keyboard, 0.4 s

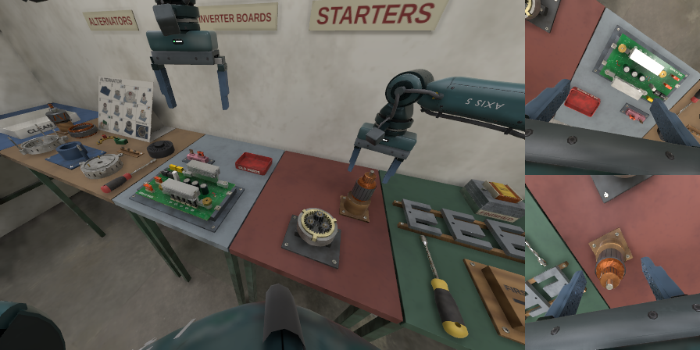R 286 295 371, 0 100 -1, -81 0 58, 76. L -141 120 396, 0 100 0, -100 0 8, 110. Base. Camera 463, 0 63 77, 100 0 0

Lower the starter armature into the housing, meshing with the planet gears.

R> d17 f45 w9
